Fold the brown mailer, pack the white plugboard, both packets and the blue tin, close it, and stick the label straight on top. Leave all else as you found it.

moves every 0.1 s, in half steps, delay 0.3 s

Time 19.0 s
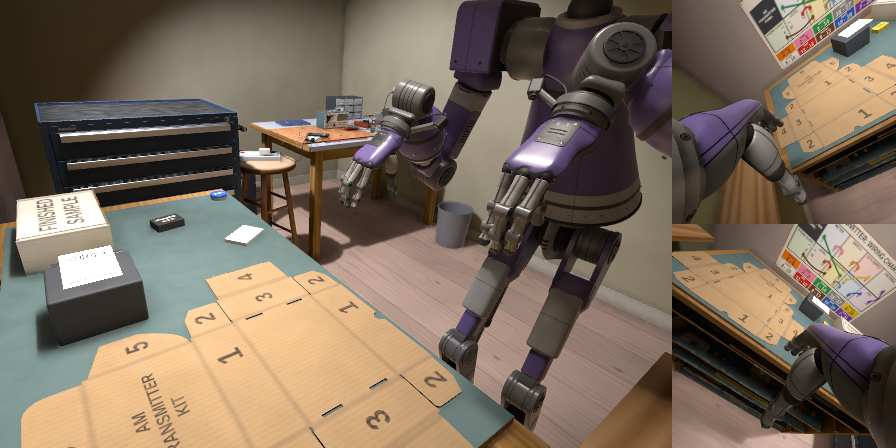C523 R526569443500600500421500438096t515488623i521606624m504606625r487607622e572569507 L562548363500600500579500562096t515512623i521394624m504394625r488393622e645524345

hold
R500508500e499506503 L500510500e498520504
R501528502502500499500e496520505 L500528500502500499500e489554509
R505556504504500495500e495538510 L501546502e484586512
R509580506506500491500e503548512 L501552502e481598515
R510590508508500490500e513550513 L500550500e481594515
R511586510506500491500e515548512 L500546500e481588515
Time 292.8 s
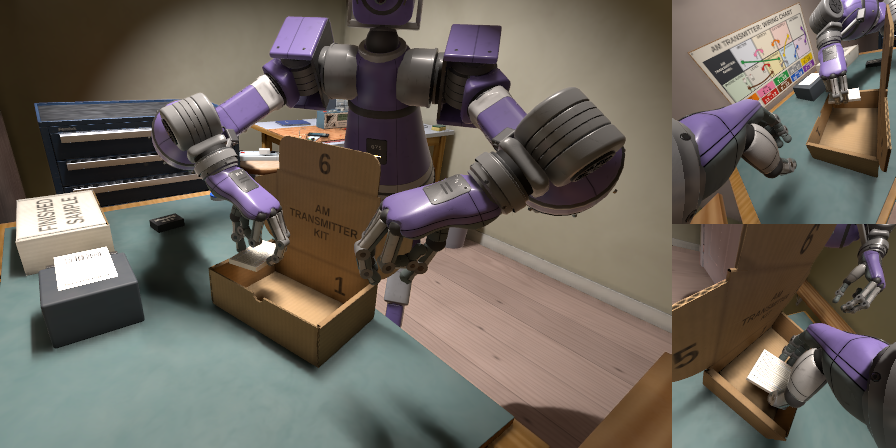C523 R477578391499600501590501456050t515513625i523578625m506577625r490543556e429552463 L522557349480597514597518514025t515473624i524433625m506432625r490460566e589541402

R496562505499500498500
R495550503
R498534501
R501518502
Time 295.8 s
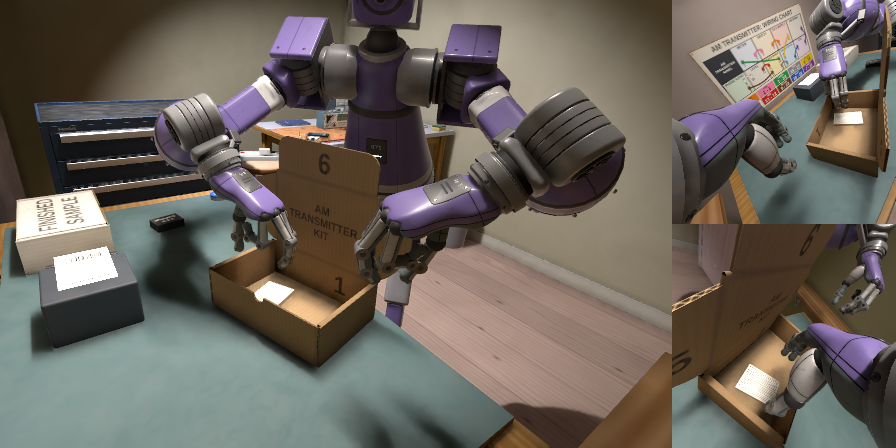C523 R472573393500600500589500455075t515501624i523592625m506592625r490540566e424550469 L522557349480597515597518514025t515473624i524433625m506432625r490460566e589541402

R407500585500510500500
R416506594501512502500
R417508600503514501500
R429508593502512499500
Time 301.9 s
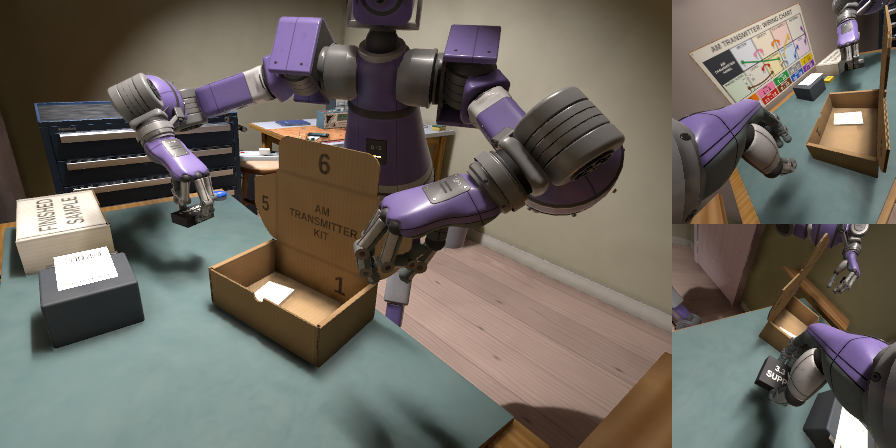C523 R444572416500600500586500449039t515517624i524570625m506571626r490542556e412542496 L522557349480597514597518514025t515473624i524433625m506432625r490460566e589541402

R605510426497496499500
R604520436497496499500
R594528447
R566542465
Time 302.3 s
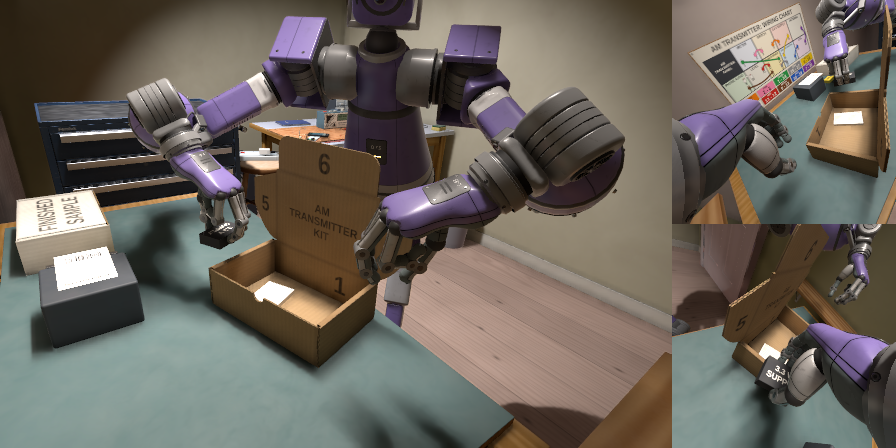C523 R464572399500600501589500454039t515517624i524570625m506571626r490542556e422549473 L522557349480597514597518514025t515473624i524433625m506432625r490460566e589541402

R537556484
R512564497
R501564502t502515498r500501499
R498556504
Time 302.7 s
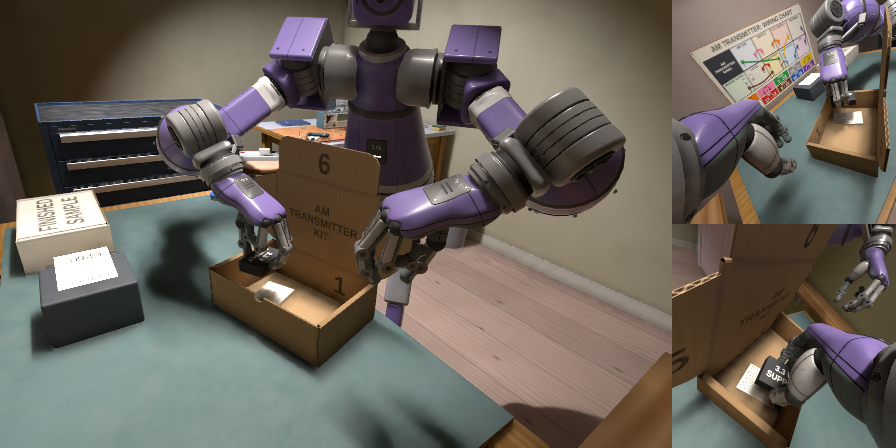C523 R478579391500600500589500455039t515517624i524570625m506571626r490542556e429552464 L522557349480597514597518514025t515473624i524433625m506432625r490460566e589541402

R498544504
R498522501
R500508500
hold
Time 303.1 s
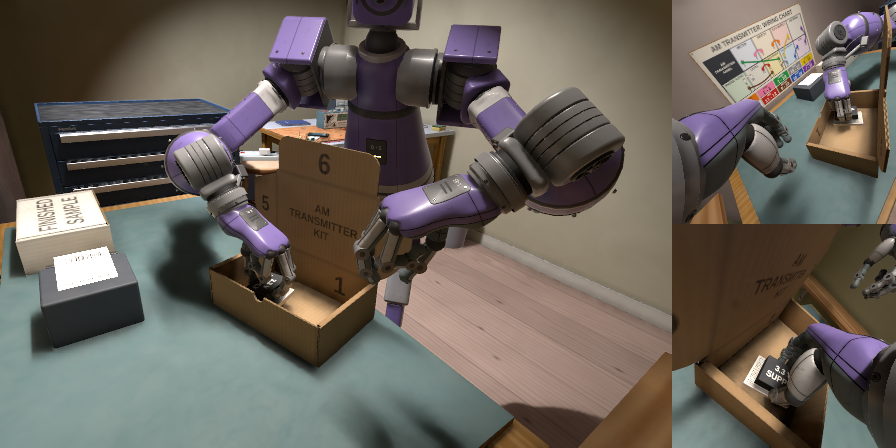C523 R478592391500600500589500455039t516517625i524570625m506571625r490543555e432558467 L522557349480597514597518514025t515473624i524433625m506432625r490460566e589541402

hold
Rt501512498i499494499m500495498
Rt500505500i500498500m500498500
Rt500499500i500501500m500501500
Rt500499500i500501500m500501500
Rt500499500i500502500m500502500
Rt500498500i500502500m500502500
Rt500496500i500506500m500506500r500499501
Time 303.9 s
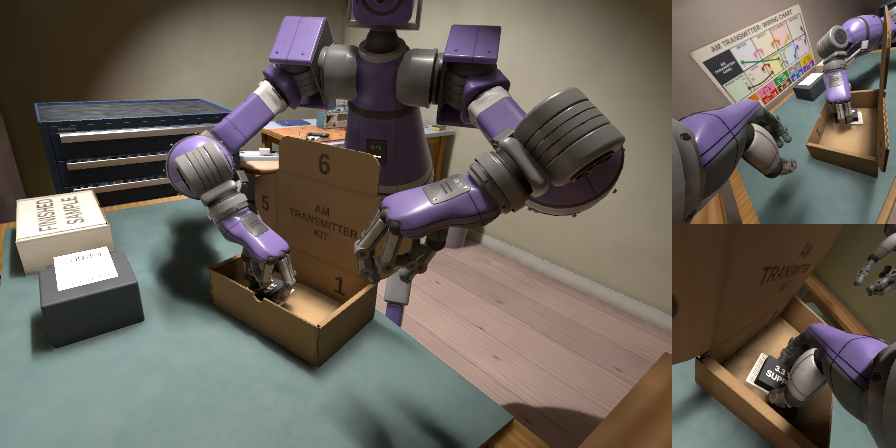C523 R478593391500600500589500455042t516514625i524572625m507572626r490543555e432559467 L522557349480597514597518514025t515473624i524433625m506432625r490460566e589541402

Rt500491500i500512500m500512500r500499505
Rt499489500i500515500m500515500r500498508
Rt499493500r500498508
Rt499498500
Rr500499503
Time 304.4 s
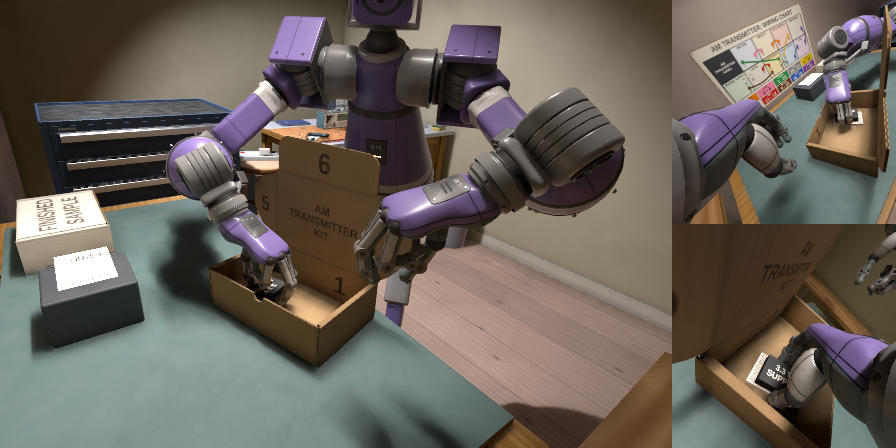C523 R478593391500600500589500455058t516508625i524581626m507581626r490542558e432559467 L522557349480597514597518514025t515473624i524433625m506432625r490460566e589541402

hold
hold
R500494500
R504452495
R505404490
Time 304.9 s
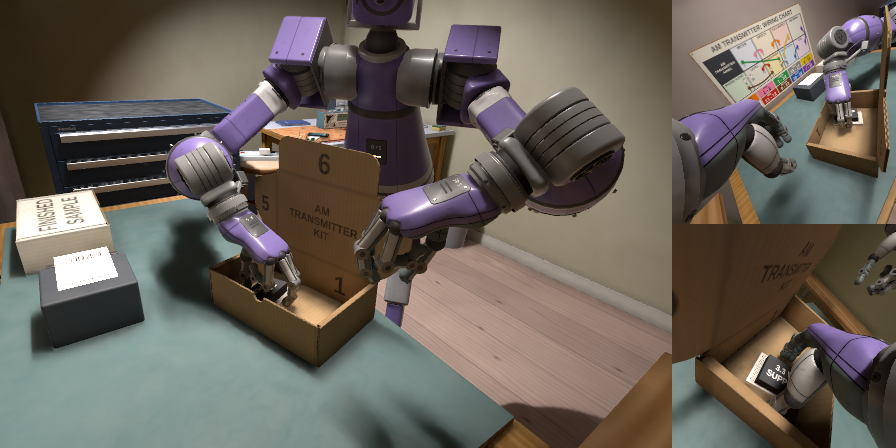C523 R478593391500600500589500455070t515504625i524589626m507589626r490540566e432559467 L522557349480597514597518514025t515473624i524433625m506432625r490460566e589541402

R480398491498504497500
R445422500496508493500
R404456509494512487500
R378476517493516485500
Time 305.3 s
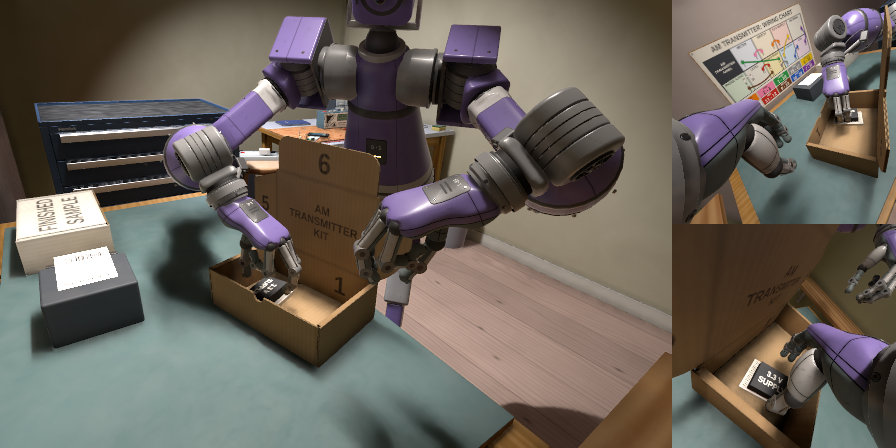C523 R479584390500600500589500455070t515504625i524589626m507589626r490540566e431555464 L522557349480597514597518514025t515473624i524433625m506432625r490460566e589541402

R371490521491524487500
R383492520492532488500e459484576
R393492521495542492500
R407492522495552496500
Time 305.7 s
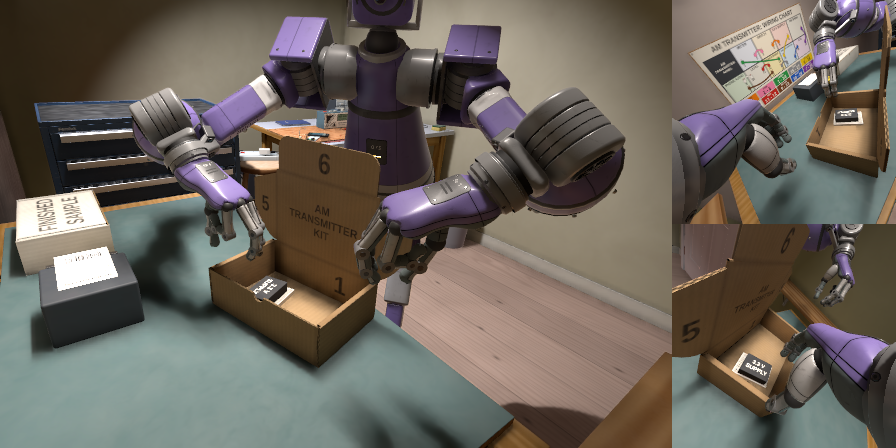C523 R462572391508600495585491448070t515504625i524589626m507589626r490540566e423551471 L522557349480597514597518514025t515473624i524433625m506432625r490460566e589541402

R421496522497562499500
R430494521500568500500
R436494519500570500500
R437494521500572500500
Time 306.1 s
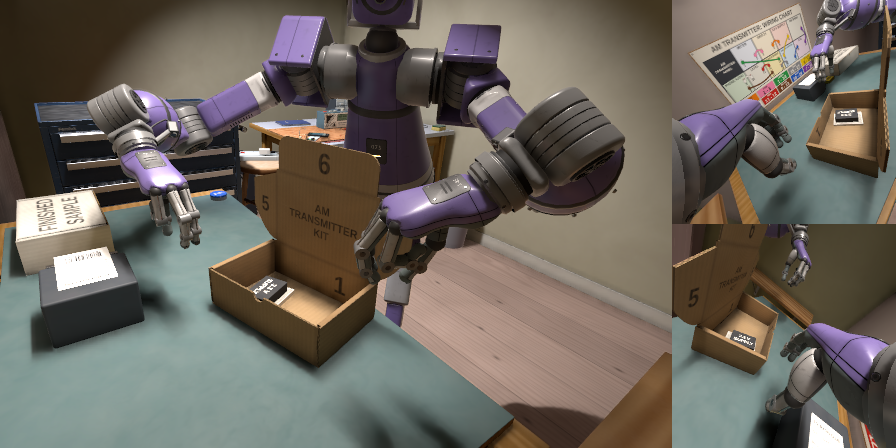C523 R437570396511599486561483423070t515504625i524589626m507589626r490540566e414547492 L522557349480597515597518514025t515473624i524433625m506432625r490460566e589541402

R437494521500572500500
R437494521500572500500
R436496519500572500500
R438496518500570500500
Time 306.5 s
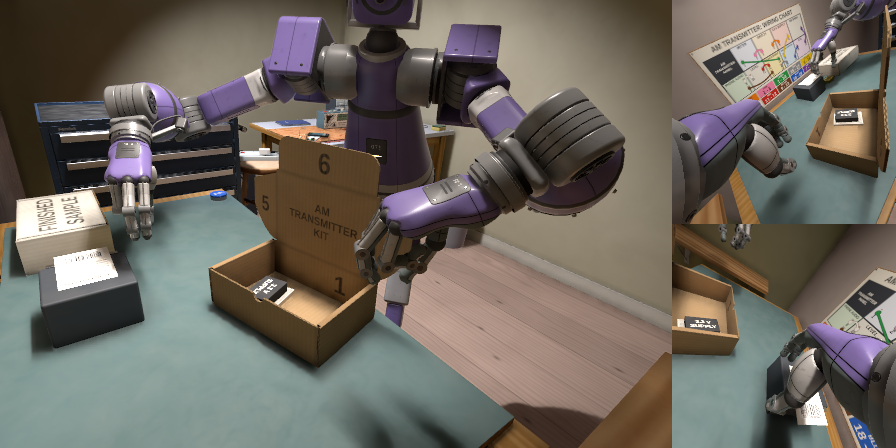C523 R425569400504599483522483404070t515504625i524589626m507589626r490540566e412543502 L522557349480597515597518514025t515473624i524433625m506432625r490460566e589541402

R436494519500574500500
R438498518500572500500
R449516516500566500500
R460538511501560502500
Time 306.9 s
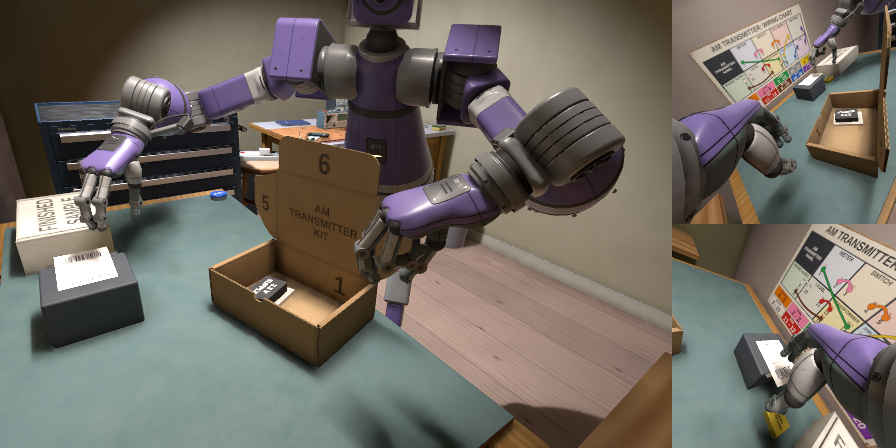C523 R410568404494598484466483408070t515504625i524589626m507589626r490540566e411542507 L522557349480597514597518514025t515473624i524433625m506432625r490460566e589541402

R478568507501550502500
R493586500501540502500
R502568499502524499500
R503528501502510499500
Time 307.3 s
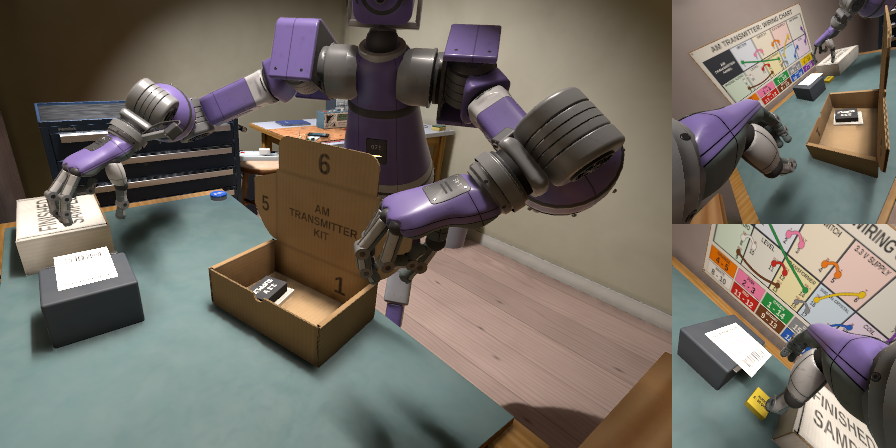C523 R399572407487598487429482432070t515504625i524589626m507589626r490540566e415549503 L522557349480597514597518514025t515473624i524433625m506432625r490460566e589541402

R501504502
R500502500
hold
R500502500i500498500m500498500
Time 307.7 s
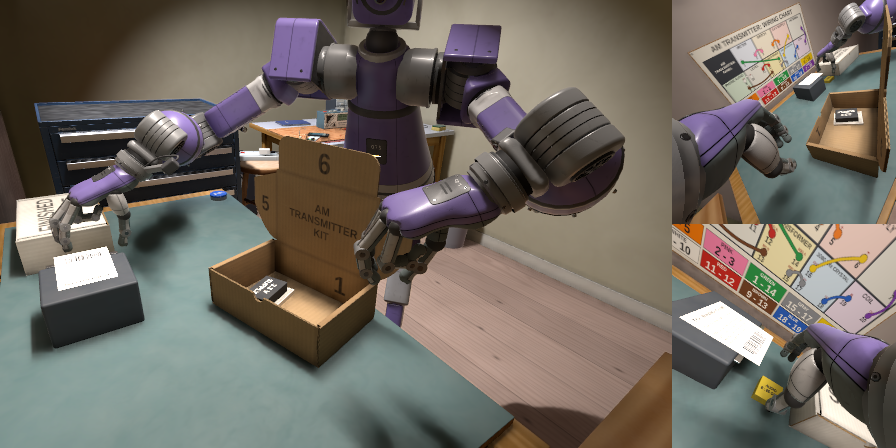C523 R399583408486598490419483444070t515504625i524589626m507589626r490540566e418554501 L522557349480597514597518514025t515473624i524433625m506432625r490460566e589541402

R496518505t500503500i500496500m500495500
R492538510500502500500i500496500
R494546509i500496500m500495500
R499540506t500503500i500495500m500495500
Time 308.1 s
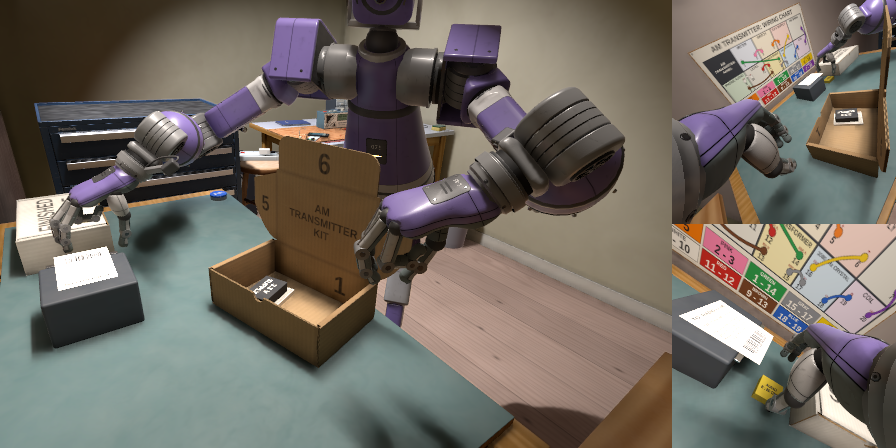C523 R399583408486599490419483443069t515504625i524588626m507588626r490540566e418554501 L522557349480597514597518514025t515473624i524433625m506432625r490460566e589541402

R499532503m500495500
R500528500t500503500i500495500m500494500
R500518500t500503500i500495500m500495500
Rt500503500i500495500m500494500
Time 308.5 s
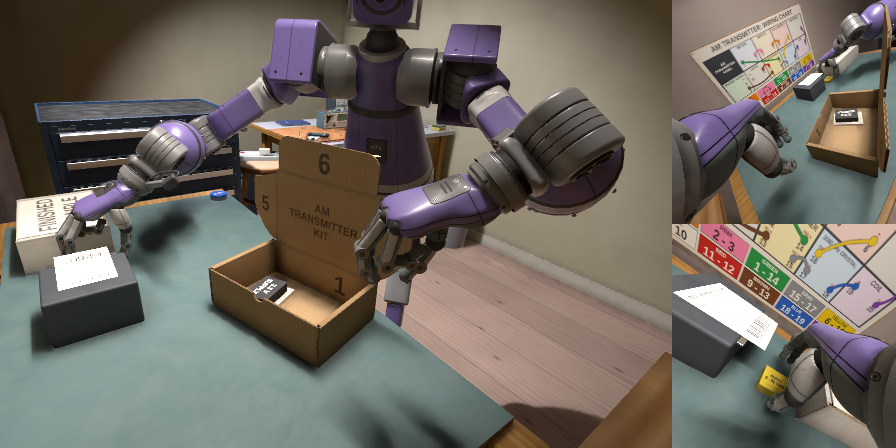C523 R398592409486599490419483444059t515508625i524582626m507582626r490540566e420557504 L522557349480597514597518514025t515473624i524433625m506432625r490460566e589541402

Rt500504500i500495500m500494500
Rt500504500i500495500m500494500
Rt500504500i500494500m500494500
Rt500505500i500494500m500494500
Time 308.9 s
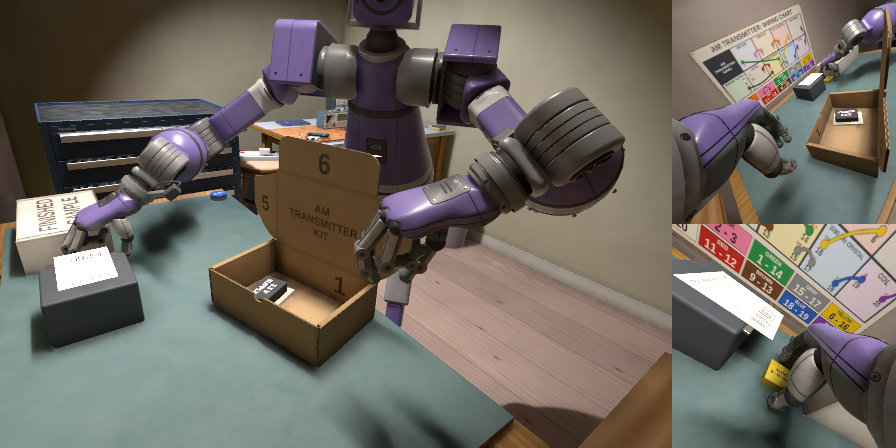C523 R398595409486599490419483444050t515511625i524577626m507575626r490540566e420558504 L522557349480597514597518514025t515473624i524433625m506432625r490460566e589541402

Rt500505500i500494500m500494500
Rt500506500i500494500m500494500
Rt500501500i500494500m500499500
Rt500506499i500498499m500497498
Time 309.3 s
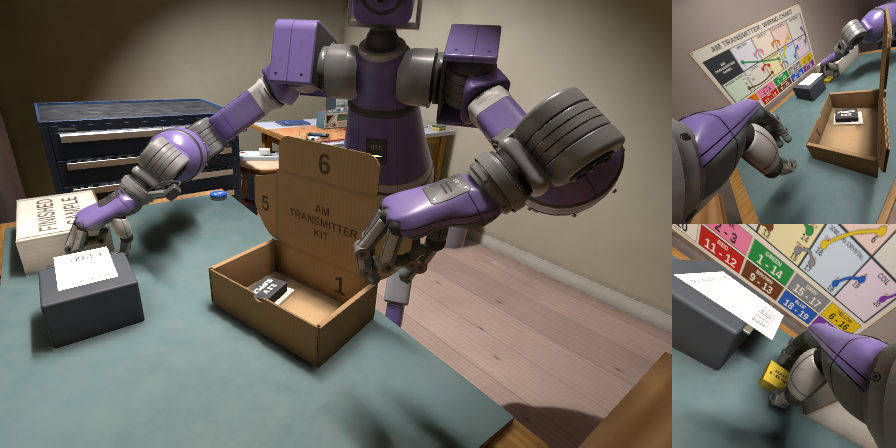C523 R398595409486599490419483444039t515515625i524570626m506568626r490540566e420558504 L522557349480597514597518514025t515473624i524433625m506432625r490460566e589541402

R500502500t501512498i499497499m499495498r500501498
R500500500t501517497i499495498m499493497r500500497
R500490500
R500474500t501516497i499492498m500492497r500500497
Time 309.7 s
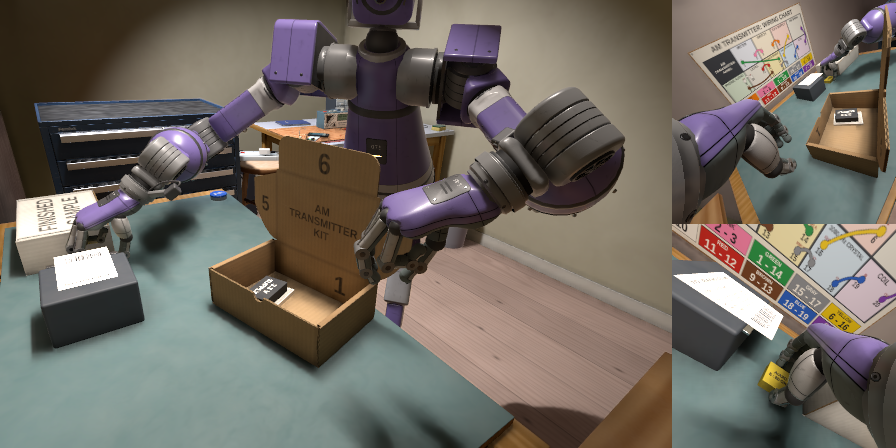C523 R398595409486599490419483444036t515516625i524567626m507566626r490540566e420558504 L522557349480597514597518514025t515473624i524433625m506432625r490460566e589541402

R500454500r500500497
R500442500
R499456498r500501497
R500482500
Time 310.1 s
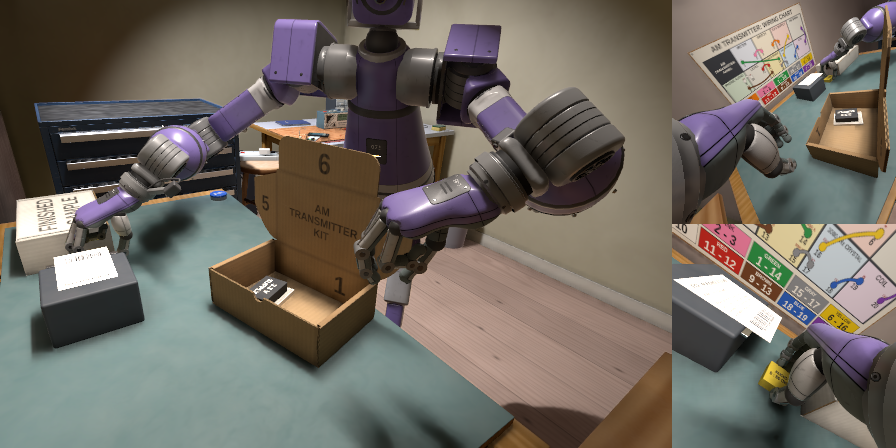C523 R398591409486599490419483444034t515518624i524567625m506566626r490540562e419556503 L522557349480597514597518514025t515473624i524433625m506432625r490460566e589541402

hold
Rr500501498
R500494500500498500500
R500454500500478500500e476464515
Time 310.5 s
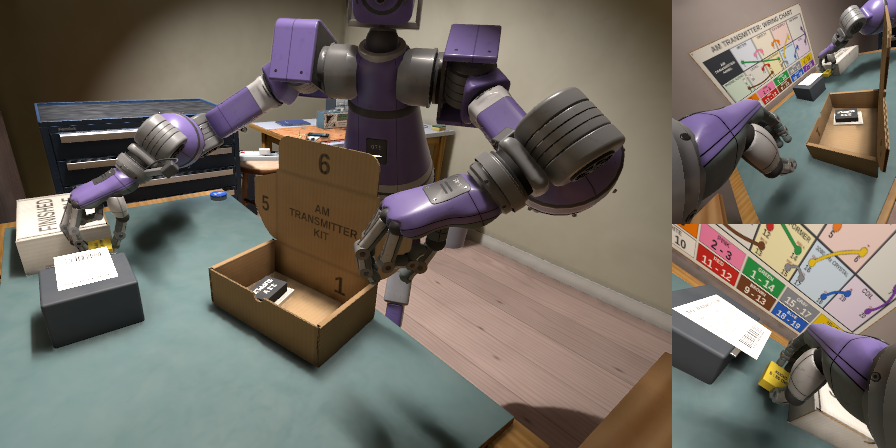C523 R398584409486599490419483444034t515518624i524567625m506566626r490541559e418555503 L522557349480597514597518514025t515473624i524433625m506432625r490460566e589541402

R502410499500456500500r500501499e460430530
R516410495500440500500
R536438489500434500500
R551476484500432500500
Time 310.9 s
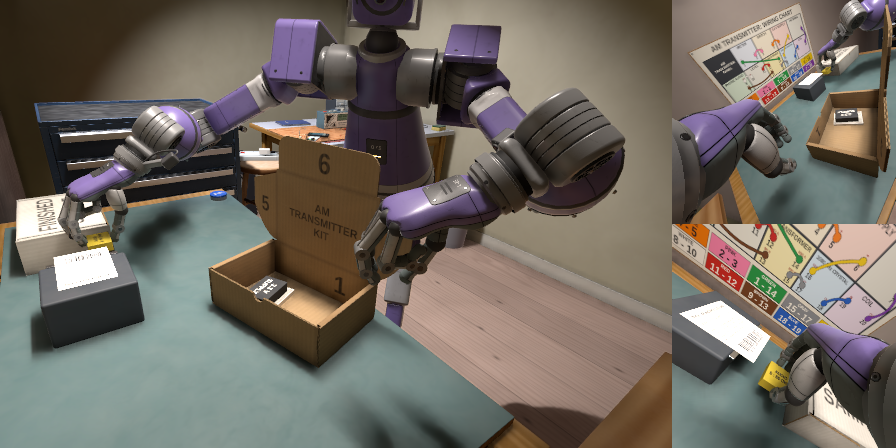C523 R398576409487599489428483433034t515518624i524567625m506566626r490542557e414548506 L522557349480597515597518514025t515473624i524433625m506432625r490460566e589541402

R561494480499430498500
R567504479499428498500
R564504478499432498500
R566506477499432498500
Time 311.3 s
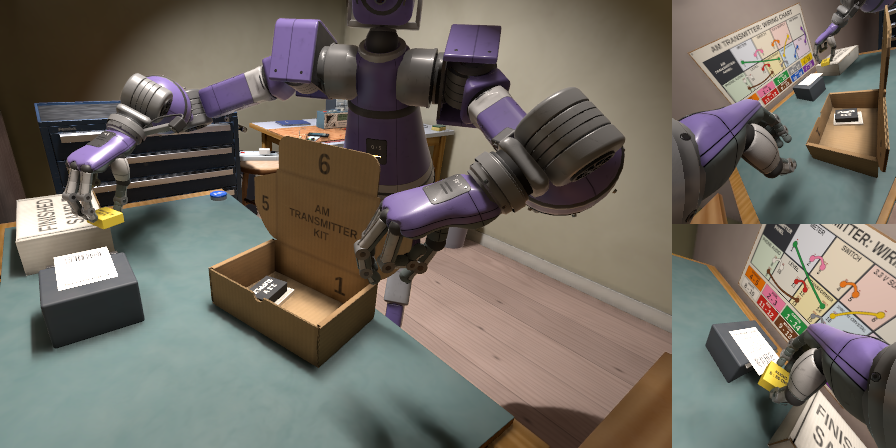C523 R408568406494599484468483407034t515518624i524567625m506566626r490543556e410539510 L522557349480597514597518514025t515473624i524433625m506432625r490460566e589541402

R566506477499430498500
R566506477500430500500
R566506477500432500500
R569506477500432500500
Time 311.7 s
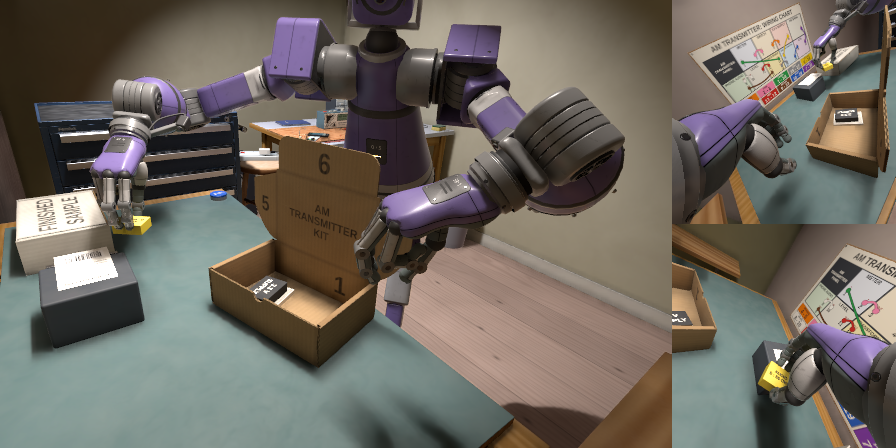C523 R421569402502599483510483402034t515518624i524567625m506566626r490543556e410539507 L522557349480597514597518514025t515473624i524433625m506432625r490460566e589541402

R570506476500432500500
R575506473500436500500
R585508469500440500500
R594508469500450500500
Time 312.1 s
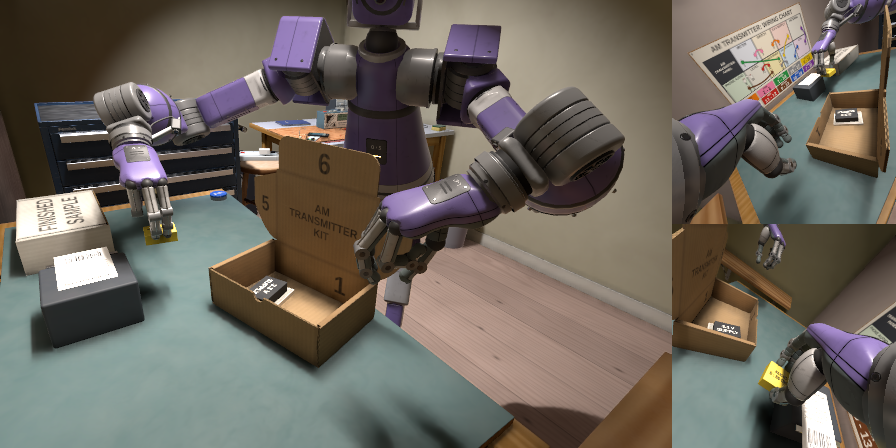C523 R435570397509599486555483418034t515518624i524567625m506566626r490543556e413545495 L522557349480597514597518514025t515473624i524433625m506432625r490460566e589541402

R605508464500458500500
R613508461500466500500
R622510457500470500500
R623510459500474500500
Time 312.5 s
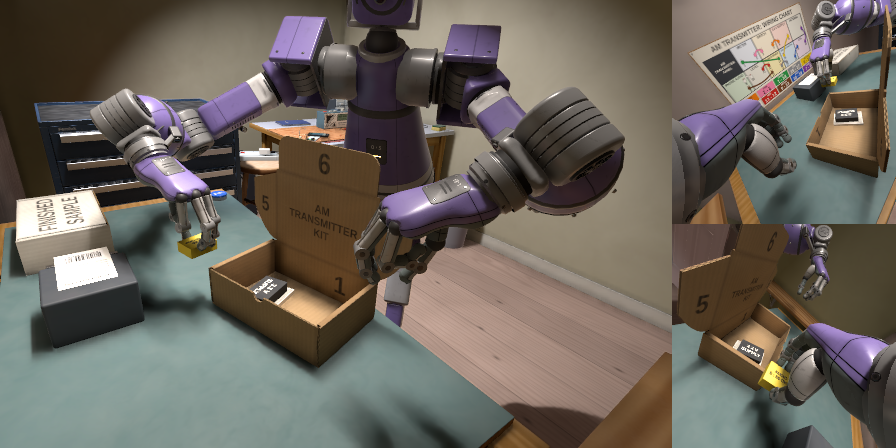C523 R456571390515599491584483449034t515518624i524567625m506566626r490543556e421549474 L522557349480597514597518514025t515473624i524433625m506432625r490460566e589541402

R625510458500474500500
R609516463500478500500
R594526469499482498500
R564542481499488498500
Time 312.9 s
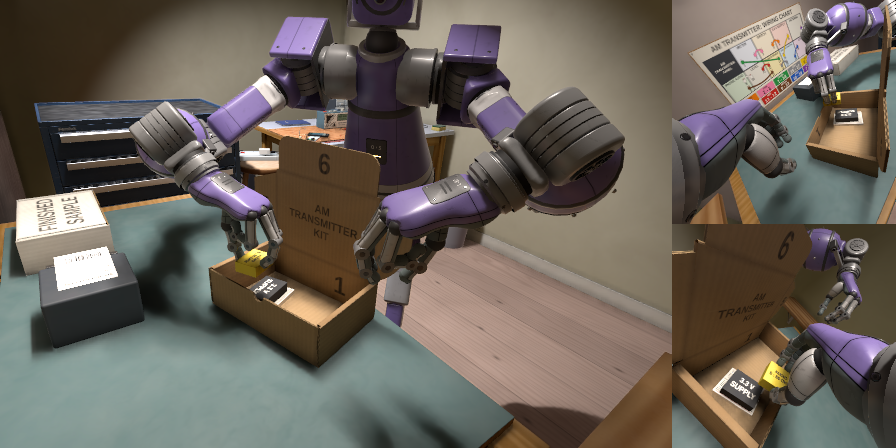C523 R481574382516599495593483468034t515518624i524567625m506566626r490543556e434551457 L522557349480597514597518514025t515473624i524433625m506432625r490460566e589541402

R540556489498492501500
R517566496
R504566500
R501556502499500498500
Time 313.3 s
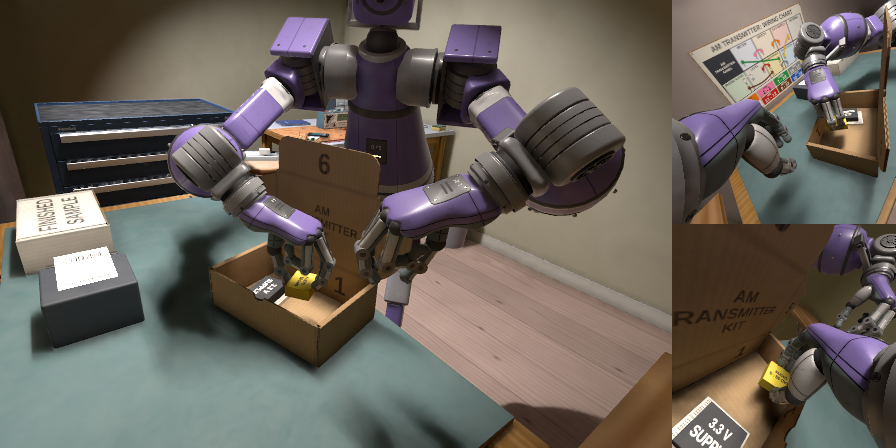C523 R496580377517598496596483477034t515518624i524567625m506566626r490543556e443552450 L522557349480597514597518514025t515473624i524433625m506432625r490460566e589541402

R501542502
R499522498
hold
hold
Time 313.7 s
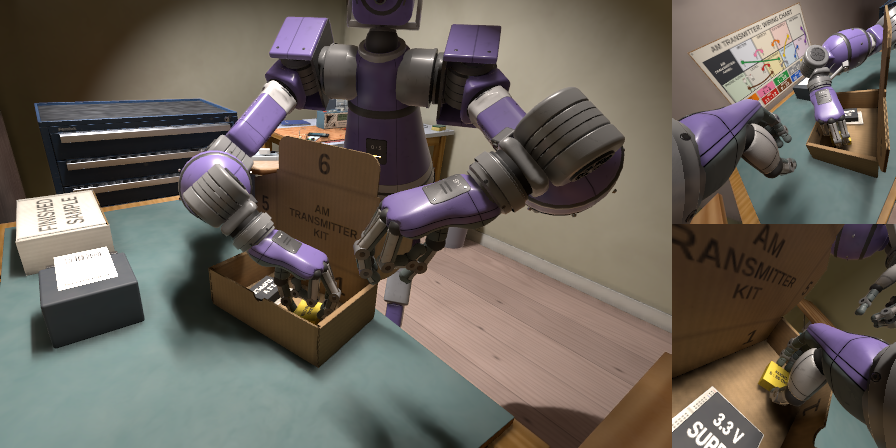C523 R497593377517598496596482478034t515518624i524567625m506566626r490543556e447558451 L522557349480597514597518514025t515473624i524433625m506432625r490460566e589541402

Rt500512498i499494498m500494498
Rt500505499i500498499m500498499
Rt500499500i500501500m500501500
Rt500499500i500501500m500501500
Rt500498500i500502500m500502500
Rt500498500i500502500m500502500
Rt500495500i500506500m500506500r500500501
Rt500491500i500513500m500514500r500498505
Rt500488500i500517500m500518500r500497506
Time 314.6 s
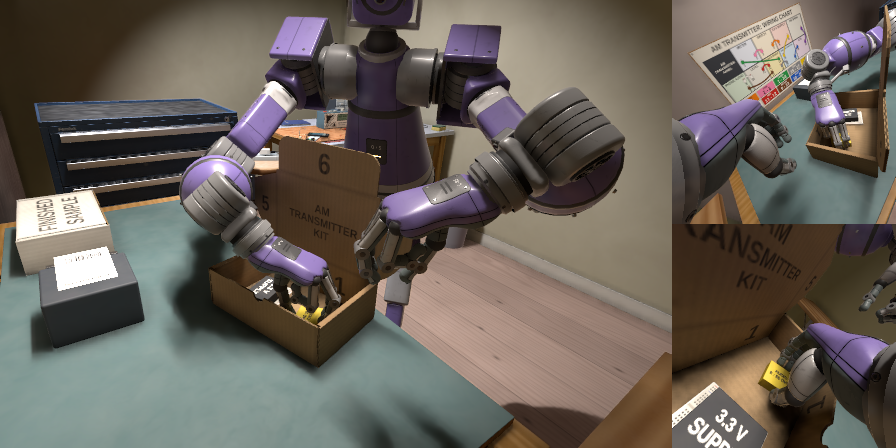C523 R497594377517598496596483478039t515515624i524570625m507569626r490543556e448558451 L522557349480597514597518514025t515473624i524433625m506432625r490460566e589541402

Rt500485500i500517500m500518500r500498507
Rt500486500r500499505
Rt500488499
Rt500492499r500500502
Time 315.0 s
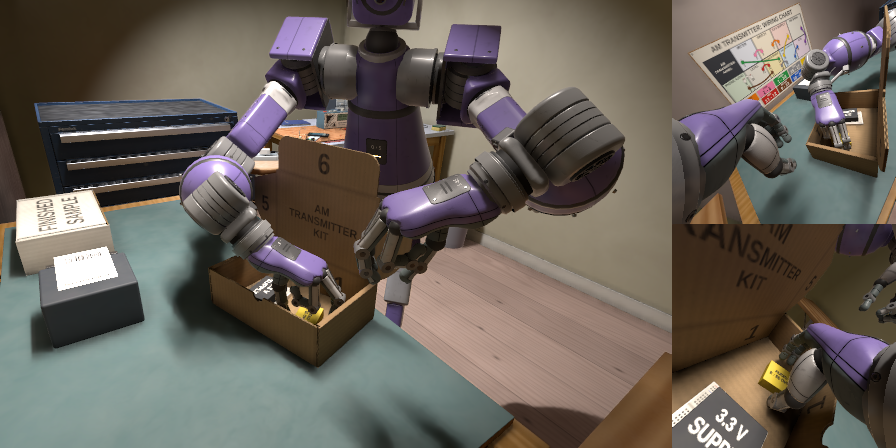C523 R497594377517598496596482478068t515504625i524587626m507587626r490540562e448558451 L522557349480597514597518514025t515473624i524433625m506432625r490460566e589541402

Rt500501500
Rt500504500
Rt500505500
Rt500505500e511510502
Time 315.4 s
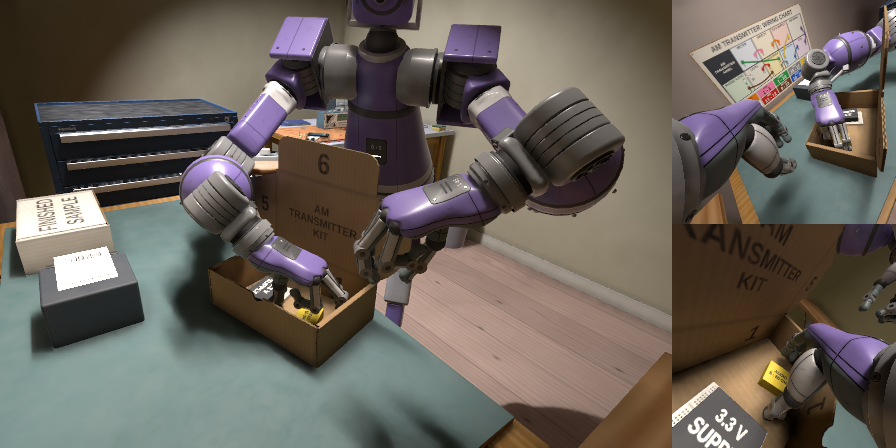C523 R497594377517598496596483478082t515495624i524592625m507591626r490540566e447558451 L522557349480597514597518514025t515473624i524433625m506432625r490460566e589541402

R501500502t500504501i500498500m500498500e520516501
R500464500t500509501i500496500m500496499r500500498e510504496
R497412499t501513501i499494500m500494499r500500497
R479392508500502500500t500500499i500502500m500502500r500500499
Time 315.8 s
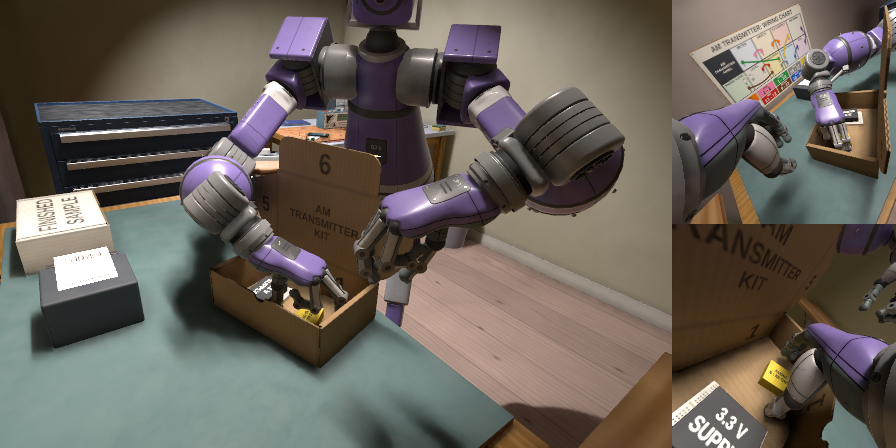C523 R497594377517599496596483478078t515499624i524592625m507592626r490540566e449559451 L522557349480597514597518514025t515473624i524433625m506432625r490460566e589541402

R457412525500506500500t500496499r500500502
R426444545502510499500
R406474560502514499500
R390488570500516500500
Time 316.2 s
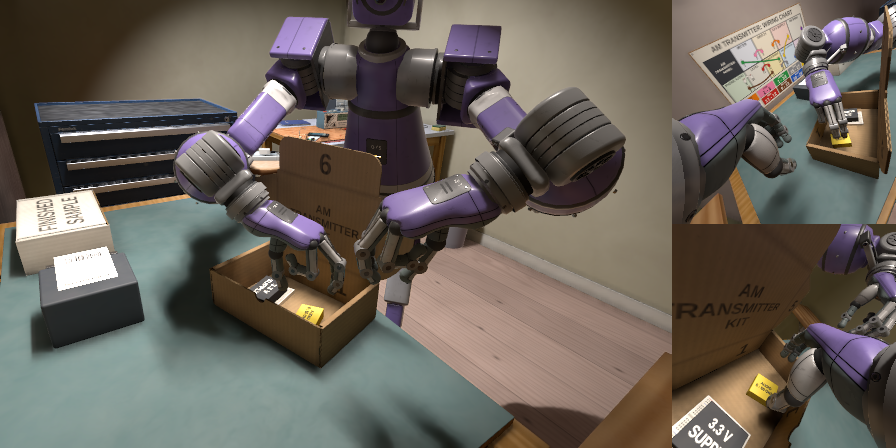C523 R493576379517599495596483476072t515504624i524591626m507591625r490540565e444555451 L522557349480597514597518514025t515473624i524433625m506432625r490460566e589541402

R386492575500516500500
R390494577502516499500
R401496580502518499500
R413498591503524501500
